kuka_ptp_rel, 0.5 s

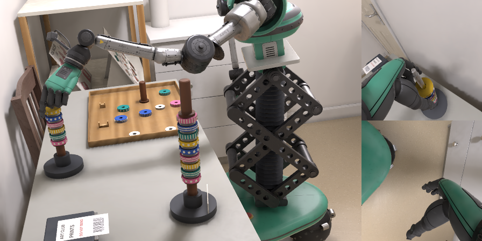R joints 37 68 -121 98 -158 35 -73, 7 -357 518, -69 16 -70, 60 -42 -69, 96, tips 15 -12 123, 21 106 124, 4 106 125, -13 107 122, -28 104 102. L joints 66 42 -24 56 20 -74 70, 683 534 967, 34 -12 -93, -34 -94 0, 48, tips 15 -4 126, 15 -91 127, 6 -44 69, -10 -41 60, -22 -41 53. Torso joints 240. Base. Camera 242 1763 1460, 5 -91 -41, -100 -2 -7

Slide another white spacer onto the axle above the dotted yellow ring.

L: GRIP(70.6)
L: SET_thumb({thumb_x -0.3, thumb_y 3.7, thumb_z -0.8})
L: SET_index({index_x -0.3, index_y -4.6, index_z -0.9})
L: SET_middle({middle_x 0.0, middle_y 0.8, middle_z 3.0})
L: SET_ring({ring_x 0.1, ring_y -0.9, ring_z 1.8})
L: SET_little({little_x 1.3, little_y 2.1, little_z 5.0})
